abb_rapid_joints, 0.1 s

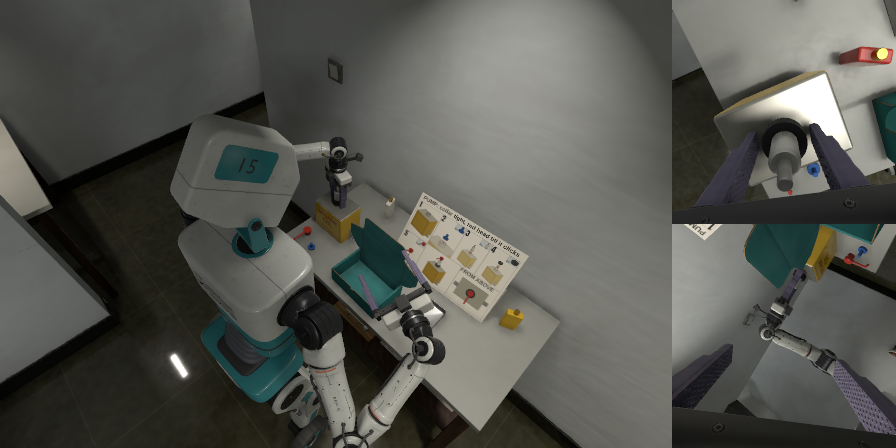R joints -23 34 50 136 -54 74 -69, 321 -229 376, 47 88 -7, -83 41 -38, 128. L joints 83 27 -80 68 -98 94 -158, 574 181 172, 0 0 -100, -32 -95 0, 65. Torso joints 380. Base. Camera -198 -530 1252, 47 44 -76, 68 -73 0
T_ROB_R: MoveAbsJ [-23.2,33.9,49.7,135.7,-54.1,73.9,-68.8], vmax, fine, tool0;
T_ROB_R: g_MoveTo 128.0;
T_ROB_L: MoveAbsJ [83.1,26.7,-80.3,68.4,-98.2,93.8,-157.6], vmax, fine, tool0;
T_ROB_L: g_MoveTo 64.8;
Set_torso [379.9];
Set_base [0.0,0.0,0.0];

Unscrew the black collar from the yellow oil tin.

T_ROB_L: g_MoveTo 24.8;
